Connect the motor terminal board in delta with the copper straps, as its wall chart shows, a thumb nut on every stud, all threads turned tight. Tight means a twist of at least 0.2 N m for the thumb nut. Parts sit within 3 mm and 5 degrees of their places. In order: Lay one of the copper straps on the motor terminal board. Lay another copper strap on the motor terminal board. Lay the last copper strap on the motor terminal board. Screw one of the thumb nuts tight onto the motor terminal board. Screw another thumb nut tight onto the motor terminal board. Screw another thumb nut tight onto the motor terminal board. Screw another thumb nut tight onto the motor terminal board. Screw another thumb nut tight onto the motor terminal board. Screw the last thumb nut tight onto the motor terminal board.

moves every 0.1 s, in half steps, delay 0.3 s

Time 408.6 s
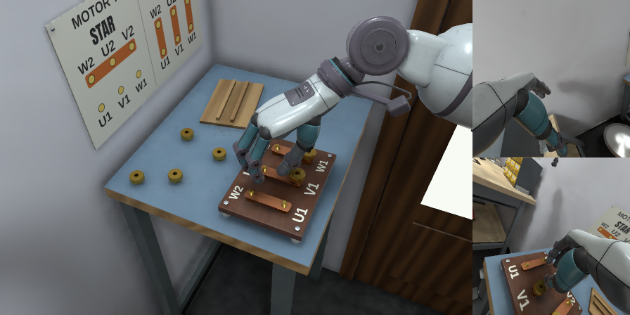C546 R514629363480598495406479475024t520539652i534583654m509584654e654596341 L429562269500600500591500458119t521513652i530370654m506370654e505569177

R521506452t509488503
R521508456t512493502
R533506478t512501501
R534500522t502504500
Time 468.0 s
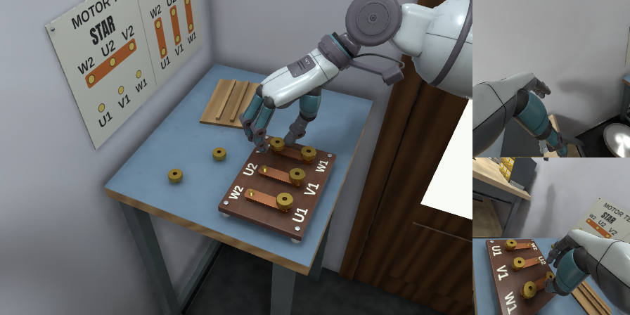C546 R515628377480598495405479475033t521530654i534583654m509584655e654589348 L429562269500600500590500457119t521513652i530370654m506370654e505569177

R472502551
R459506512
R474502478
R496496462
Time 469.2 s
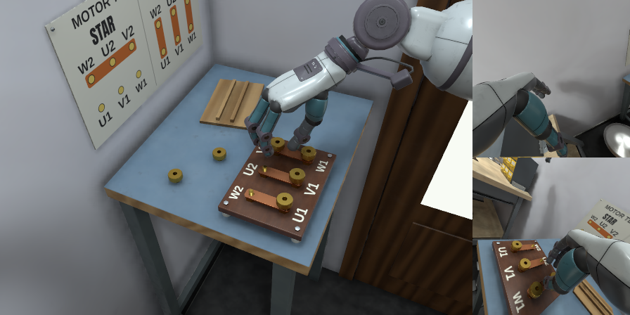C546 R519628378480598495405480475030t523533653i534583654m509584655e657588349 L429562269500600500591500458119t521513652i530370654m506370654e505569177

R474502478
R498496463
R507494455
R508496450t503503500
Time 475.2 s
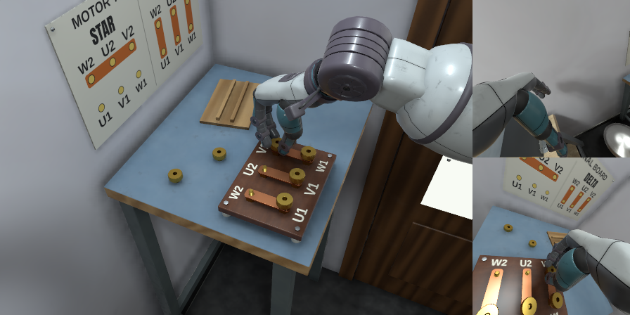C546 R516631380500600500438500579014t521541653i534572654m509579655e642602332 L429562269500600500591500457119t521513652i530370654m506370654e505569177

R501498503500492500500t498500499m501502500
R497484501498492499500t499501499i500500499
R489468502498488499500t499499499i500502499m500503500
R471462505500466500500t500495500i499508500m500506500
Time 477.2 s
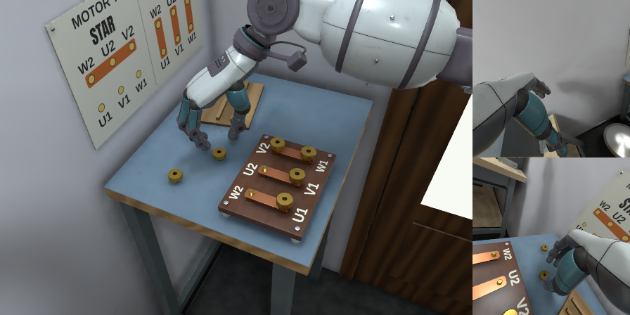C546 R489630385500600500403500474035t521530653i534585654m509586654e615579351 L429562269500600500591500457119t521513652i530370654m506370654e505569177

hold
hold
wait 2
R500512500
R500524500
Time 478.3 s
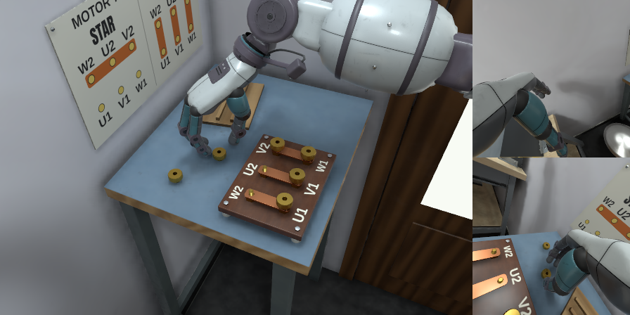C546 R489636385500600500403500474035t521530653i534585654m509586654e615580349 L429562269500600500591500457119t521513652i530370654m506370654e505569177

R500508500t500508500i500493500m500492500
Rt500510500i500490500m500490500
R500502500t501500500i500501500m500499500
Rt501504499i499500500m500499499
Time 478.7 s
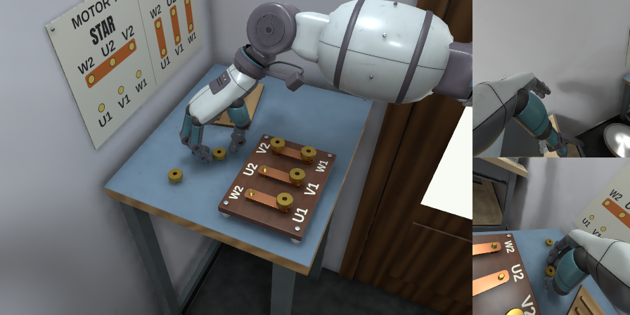C546 R489640385500600500403500474030t521533653i534583654m509583654e614581349 L429562269500600500591500457119t521513652i530370654m506370654e505569177

Rt501510497i499498499m500497498
Rt501514497i499493499m499494498
Rt500511497m499493498
hold
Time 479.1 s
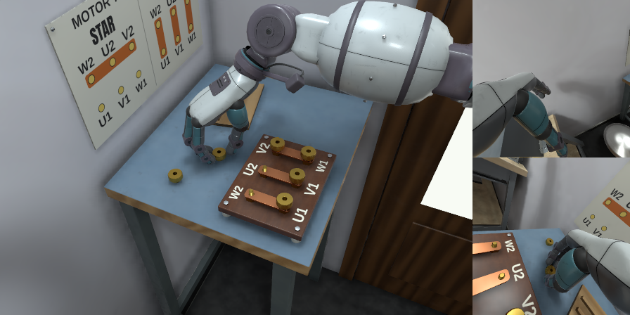C546 R489640385500600500403500474021t522538653i534580654m509579654e614581348 L429562269500600500591500457119t521513652i530370654m506370654e505569177

R500490500t500506499i499496499m500495499
R500472500
R501446498500496500500t500507498
R505426496500488500500t500509498i500495499m500495498
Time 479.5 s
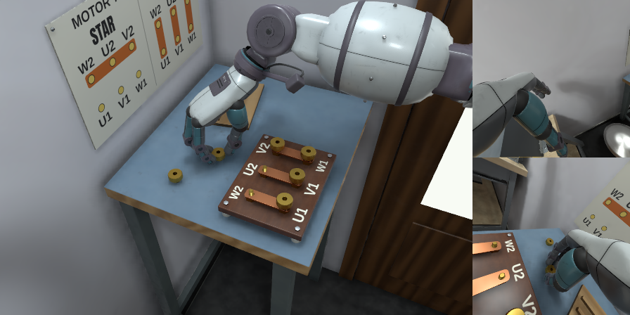C546 R489640385500600500403500474018t522540652i534578655m508578654e614581349 L429562269500600500591500457119t521513652i530370654m506370654e505569177

R520426484500478500500t501510498m500494498
R540444471500470500500t501511497i499494499
R557468456498466499500t501513496i499494498m500493497
R566488449498464499500
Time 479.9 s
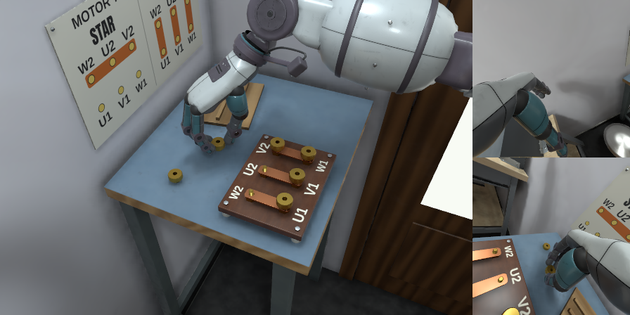C546 R489629384500600500405500469018t521539653i534578655m509578654e616578352 L429562269500600500591500457119t521513652i530370654m506370654e505569177

R566498449498464499500
R565508451498464499500
R553514458497470498500
R538520470497478498500
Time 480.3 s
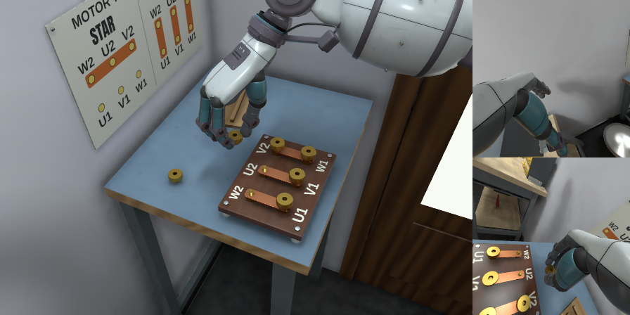C546 R501622376499600501415500448017t522540653i534577654m509577654e627579355 L429562269500600500590500457119t521513652i530370654m506370654e505569177

R521518485497488498500
R509510494498494499500
R501504498t501509498i499496499m500495498
hold
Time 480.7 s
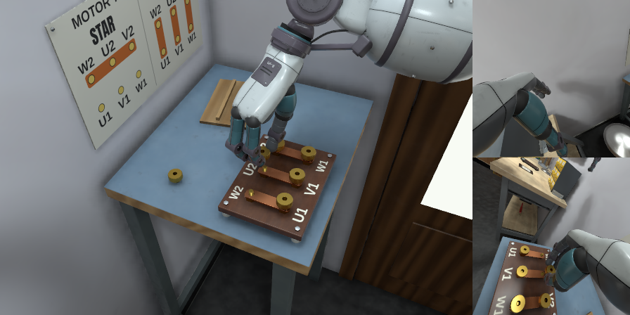C546 R510625368500600500426500433017t522539653i534577654m509577654e632581355 L429562269500600500591500457119t521513652i530370654m506370654e505569177

hold
hold
hold
hold
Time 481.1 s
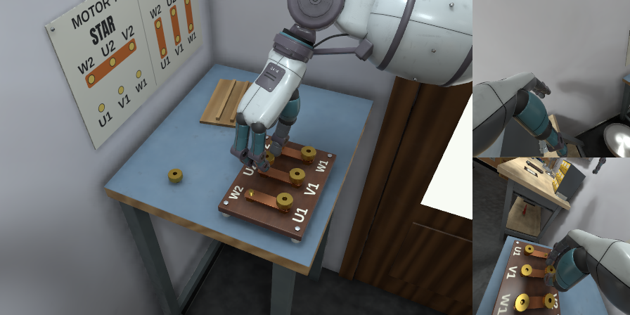C546 R511626368500600500427500432018t522539653i533577654m509577654e632581355 L429562269500600500591500457119t521513652i530370654m506370654e505569177

R497508501
R497516501
R497520501
R499516502501504498500
R500508500500520500500
R501502498500534500500
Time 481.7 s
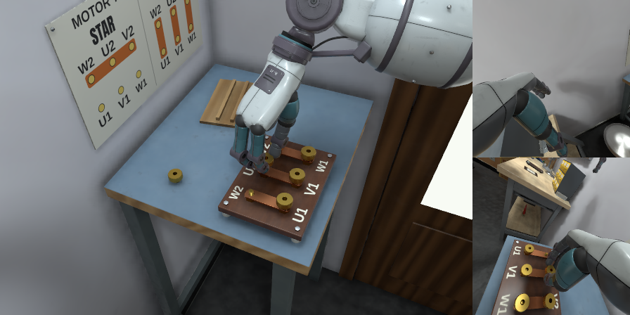C546 R510628368500600500427500432018t522539653i533577654m509577654e632581354 L429562269500600500591500457119t521513652i530370654m506370654e505569177

R501502498502528501500t501511497
Rt501512497m499494498
Rt502513496i499495498
Rt502514496m499493497
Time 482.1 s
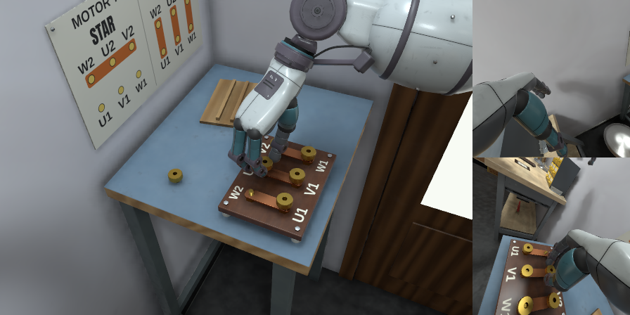C546 R510629368501600500417500444018t521539653i533577654m509577654e636583353 L429562269500600500591500457119t521513652i530370654m506370654e505569177

hold
R500500500500510500500
R500502500500526500500
R500502500500540500500t501507498i500497499m500497499
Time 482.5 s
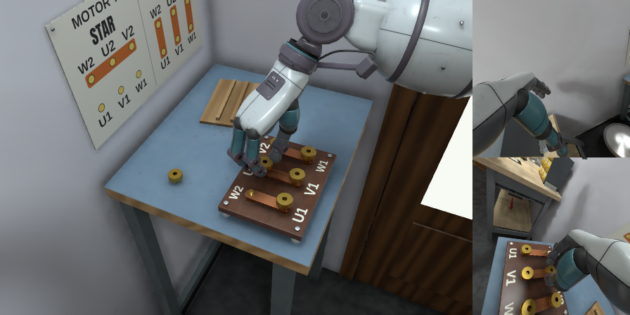C546 R510630368500600500416500446017t521539653i533577654m508577654e636583353 L429562269500600500591500457119t521513652i530370654m506370654e505569177

R500502500499544502500t499500500i500499500m500500501
R498500499498536506500t500499500i500501500m500501500
R496498500496518514500
R494496498495504523500t501500500i500501500m500501499
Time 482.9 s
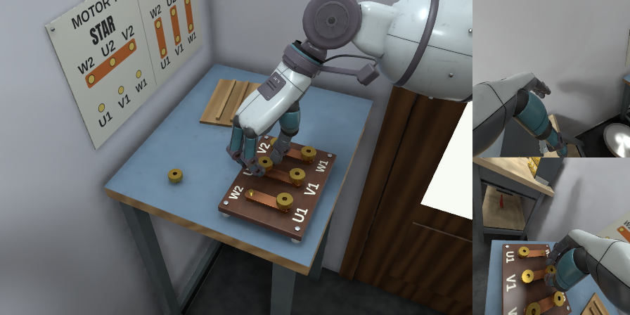C546 R510630368501600500407501463018t521539653i534577654m508578654e641586351 L429562269500600500591500457119t521513652i530370654m506370654e505569177

R490494496492500531500t501500500i500502500m500502500
R491496485493500526500t500499499i500504500m500504500
R490500467i500503500
R476502459498500506500t502505498
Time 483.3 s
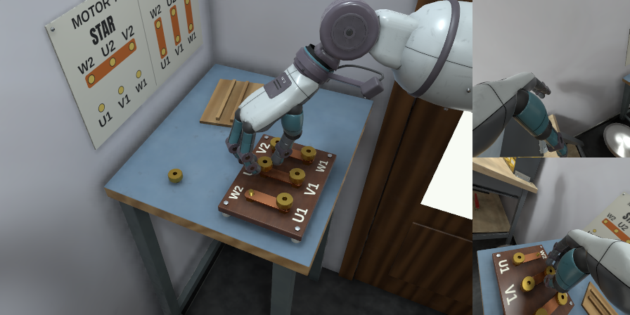C546 R509629368490599497404489475024t521534654i533578654m508579654e647590347 L429562269500600500590500457119t521513652i530370654m506370654e505569177

R457502463t503508498
R448500488t501510498
R450500518t499507499
R471502538t499500500m500501500
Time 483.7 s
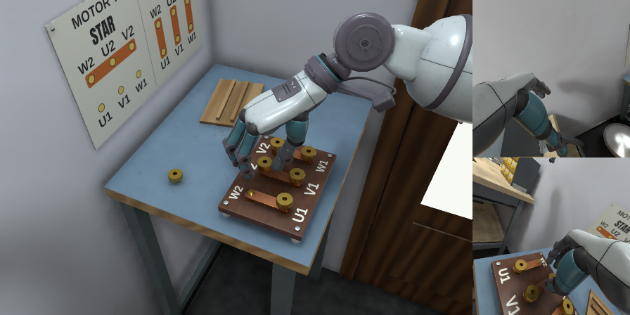C546 R506629362480598494405479476033t522528653i534581654m508582654e647593344 L429562269500600500591500457119t521513652i530370654m506370654e505569177

R495500544t499497501i500501500
R520498539t500496501i500502500
R539500525t500495501
R547502504t500494502
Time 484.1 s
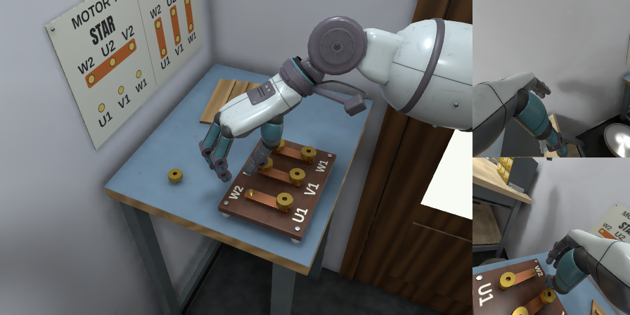C546 R498629365480598494405479475026t521536652i534582654m508583654e639591345 L429562269500600500591500458119t521513652i530370654m506370654e505569177

R547504485t502490503
R535504468t505488503
R516506449t510488503
R487502446t512496501
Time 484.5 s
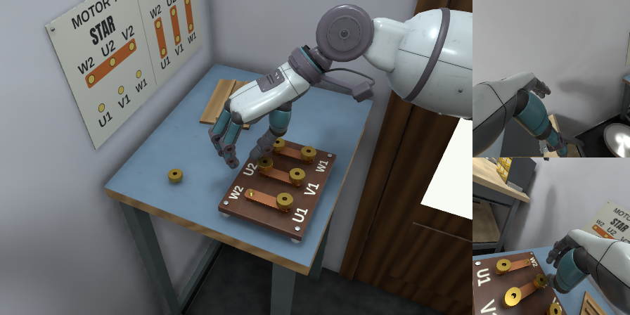C546 R504628370480598495405479475023t515540651i534583654m508583654e646591347 L429562269500600500591500457119t521513652i530370654m506370654e505569177

R459500460500500500500t509502500
R450502489t503504499
R455504519t498506499
R474502538t496505499
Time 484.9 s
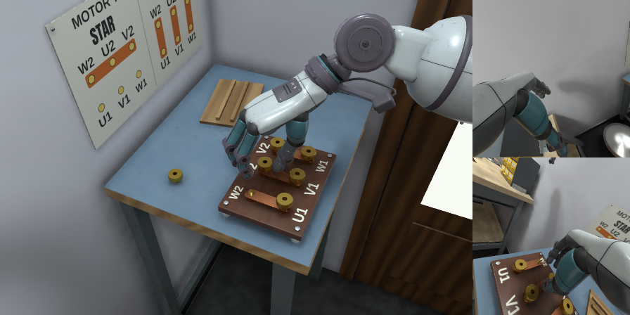C546 R506628362480598495405479475037t524525654i534583654m508583654e646593344 L429562269500600500591500457119t521513652i530370654m506370654e505569177

R495498544t494504500
R521500542t493500500
R540502530t494497500e530498505
R548504510t495493501
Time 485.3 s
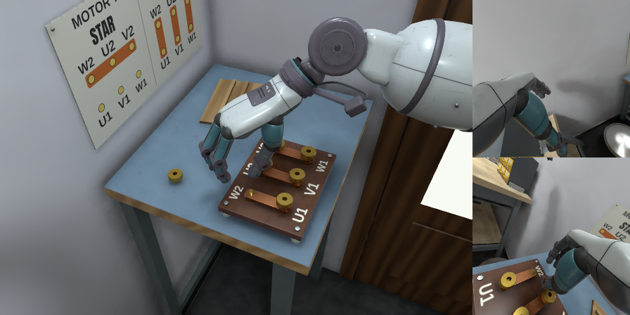C546 R498629365480598495405480475028t526535653i534584654m508583654e639591345 L429562269500600500591500458119t521513652i530370654m506370654e505569177

R548504488t499490502
R535502468t503488503
R515502450t508490502
R487502449t511497501
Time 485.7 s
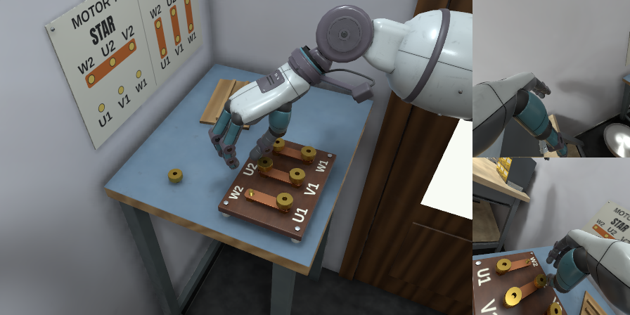C546 R504628370480598495405479475023t514539651i534584654m508583654e646591346 L429562269500600500590500457119t521513652i530370654m506370654e505569177

R461502461t510503500
R449504487t506507499
R453502518t502507499
R474502538t499505500
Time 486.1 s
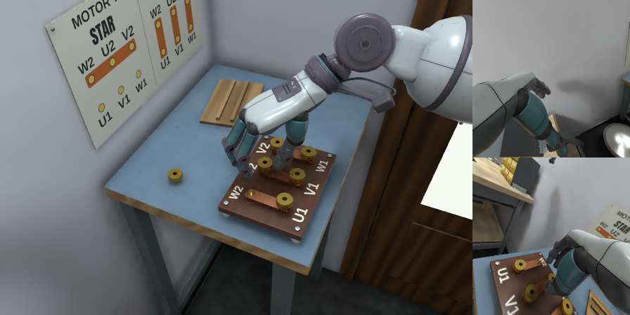C546 R506629362480598495405479475039t521523654i534584654m508583654e646593344 L429562269500600500590500457119t521513652i530370654m506370654e505569177

R497500546t496503500
R522500540t495500500
R541502529t494497500
R548502510t496493501
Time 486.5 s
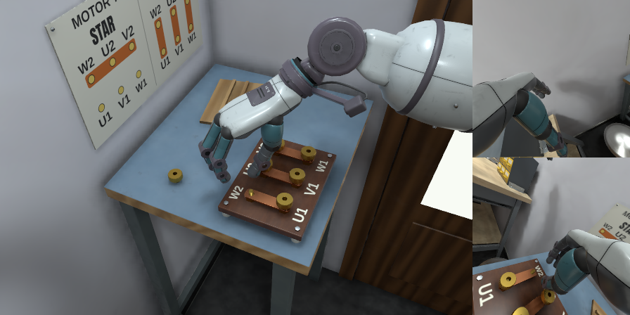C546 R498629365480598495405480475029t526534653i534584654m508583654e639591345 L429562269500600500591500458119t521513652i530370654m506370654e505569177

R548502488t499490502
R536502466t503487503
R517504447t508488503
R489506446t511495502
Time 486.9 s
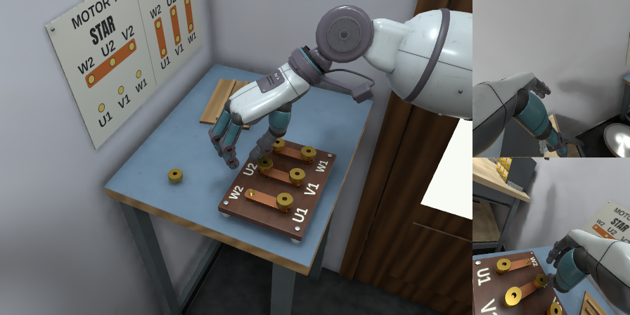C546 R504628370480598495405479475022t515540651i534584654m508583654e646591346 L429562269500600500591500457119t521513652i530370654m506370654e505569177

R461504461t510502500
R449504491t505504499
R454504520t501505499
R474502538t497505499
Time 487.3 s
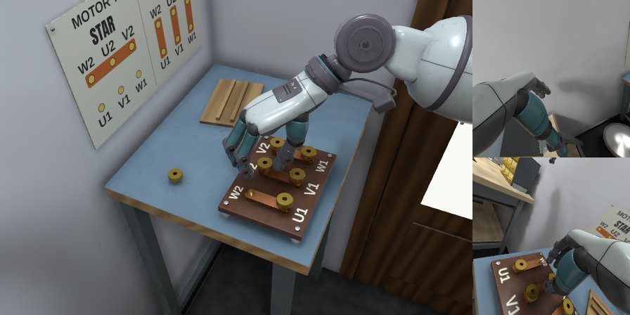C546 R506629362480598495405479475038t522525655i534584654m508583654e647593344 L429562269500600500590500457119t521513652i530370654m506370654e505569177

R495500544
R522500540t493501500
R540502530t494497501
R550502511t495494501
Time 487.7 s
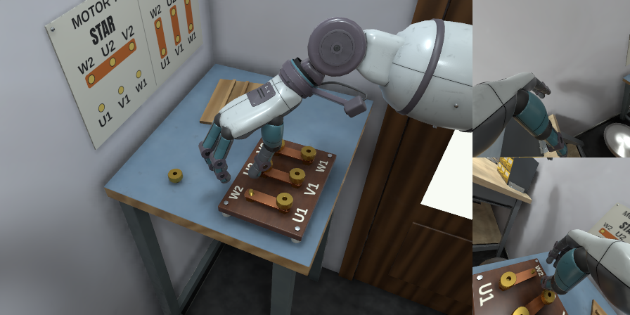C546 R498629365480598495405480475029t526534653i534584654m508583654e639591345 L429562269500600500591500458119t521513652i530370654m506370654e505569177

R548502488t498490502
R535500468t502488502e540512490
R516502449t508489502
R491506447t511495502
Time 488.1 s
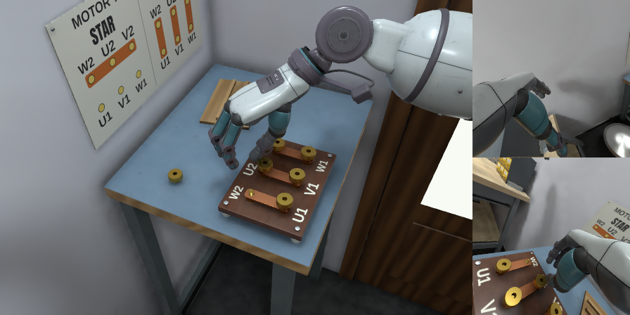C546 R504629370480598495405479475023t515540651i534584654m508583654e646590347 L429562269500600500591500457119t521513652i530370654m506370654e505569177

R462506459t511502501
R448504488t506505500
R452502519t503506499
R474502538t499505499
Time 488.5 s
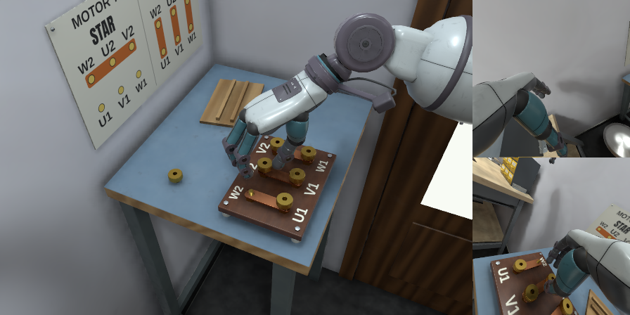C546 R506629362480598495405479475039t521524654i534584654m508583654e647593344 L429562269500600500590500457119t521513652i530370654m506370654e505569177

R497500546t496504499
R523502538t495501500
R541502529t494498500
R548502510t496494501
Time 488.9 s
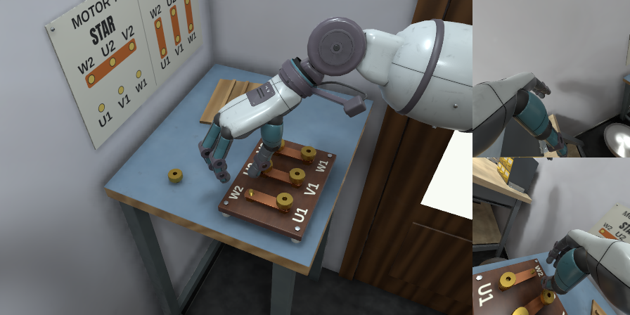C546 R498629365480598495405480475030t526533653i534584654m508583654e639592345 L429562269500600500591500458119t521513652i530370654m506370654e505569177

R548500488t499490502
R537500479t503487503
R523504479t507487503
Rt510490503
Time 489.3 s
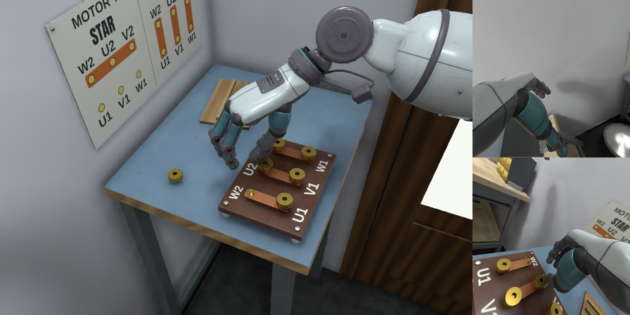C546 R504628370480598495405479475022t516541651i534584654m508583654e646591346 L429562269500600500591500457119t521513652i530370654m506370654e505569177

Rt509495501
Rt505500500
R499500497t503503500
R500500481t502505500
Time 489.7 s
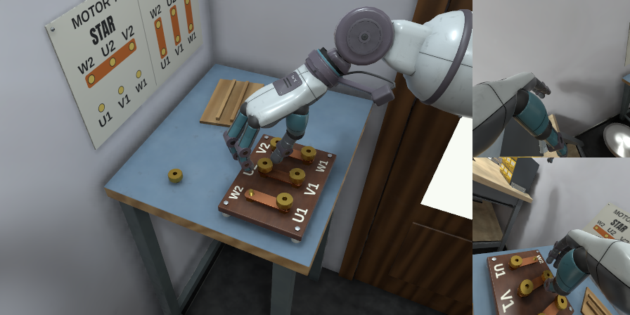C546 R508629367480598495405479475037t521526654i534584654m508583654e649591346 L429562269500600500590500457119t521513652i530370654m506370654e505569177

R504500467t501506499
R522500476t500507499
R539500501t498505499
R527500543t497502500
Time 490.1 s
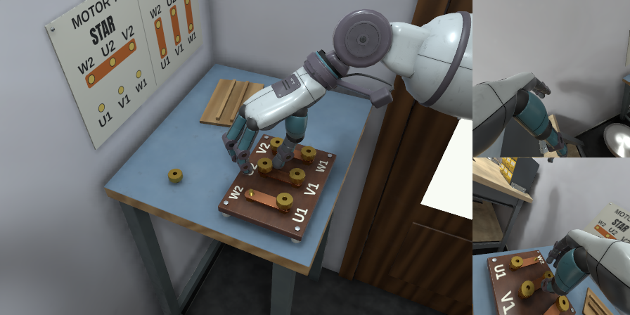C546 R508629365480598495405479475037t524526654i534584654m508583654e650592345 L429562269500600500591500457119t521513652i530370654m506370654e505569177

R499500568i500500501
R470504550
R459506512
R473504476
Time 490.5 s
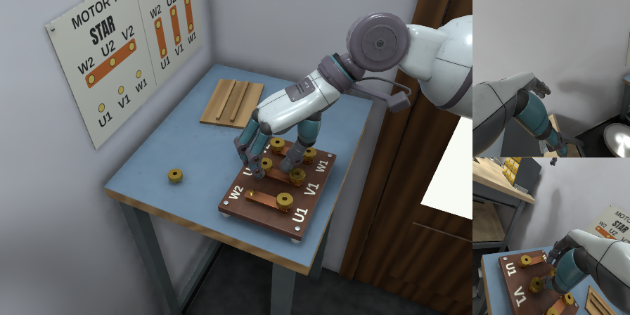C546 R513628368480598495405479475031t522532654i534584654m508583654e653590347 L429562269500600500591500457119t521513652i530370654m506370654e505569177

R497496465
R507496455
R507498452t503504499
R522500469t504506499e526512488
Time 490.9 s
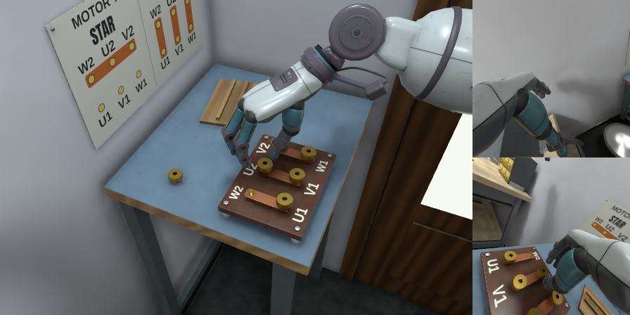C546 R507629370480598495405480475033t519530654i534584655m508583654e648591347 L428562269500600500591500457119t521513652i530370654m506370654e505569177

R537500498t503507499
R526502541t501502500
R497500567
R470502550t499499500
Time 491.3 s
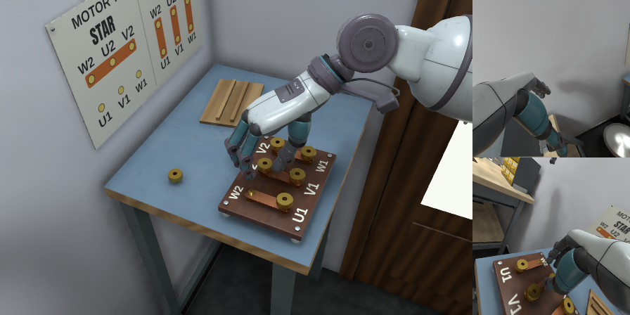C546 R511628363480598495405479475031t521532653i534584655m508583654e654592345 L429562269500600500591500457119t521513652i530370654m506370654e505569177

R460506510
R473504476
R497496465
R507494455
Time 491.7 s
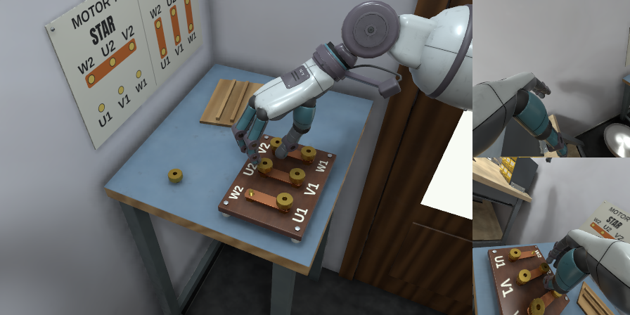C546 R510629373480598494405479475030t522533653i534584655m508583654e648590347 L429562269500600500591500457119t521513652i530370654m506370654e505569177

R508498450t504503500
R522500469t505506500
R537502498t504507499
R525500542t501502500
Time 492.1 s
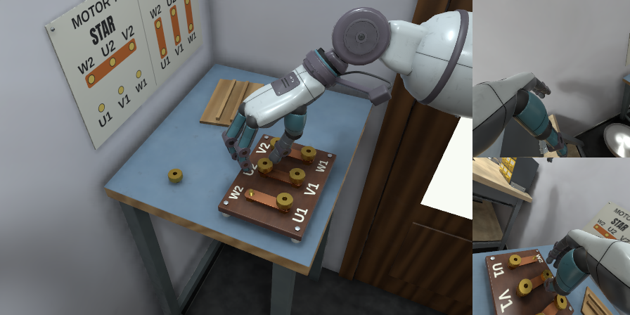C546 R508628366480598495405480475036t518527654i534584655m508583654e650592345 L429562269500600500590500457119t521513652i530370654m506370654e505569177

R497500567
R470502550t499499500
R460506510t499499500
R473502476
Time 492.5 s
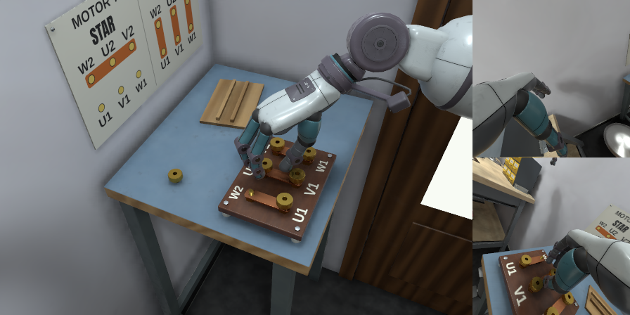C546 R513628368480598495405479475030t522533653i534584655m508583654e653590347 L429562269500600500591500458119t521513652i530370654m506370654e505569177

R495496463
R507496455
R508498450t504503500
R522500469t505506499
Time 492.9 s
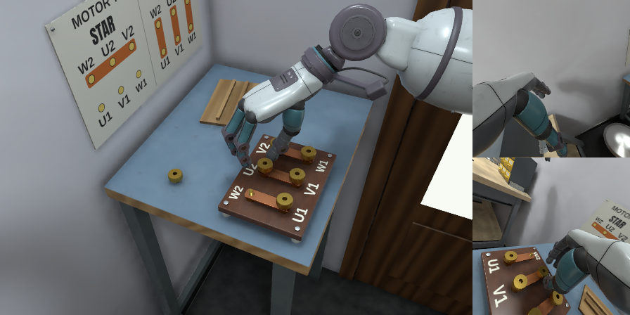C546 R507629370480598495405480475032t519530654i534584655m508583654e648591347 L429562269500600500591500457119t521513652i530370654m506370654e505569177

R536500499t504507499
R525502542t501502500
R498500565t499500500
R470502550
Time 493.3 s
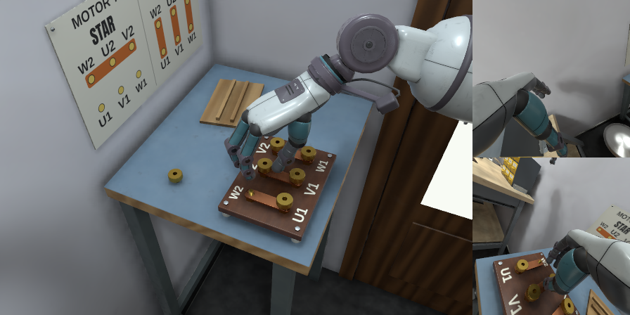C546 R511628363480598495405479475031t522532653i534584655m508583654e654592346 L429562269500600500591500457119t521513652i530370654m506370654e505569177

R461504513t499499500
R474502478
R495496463
R506496454
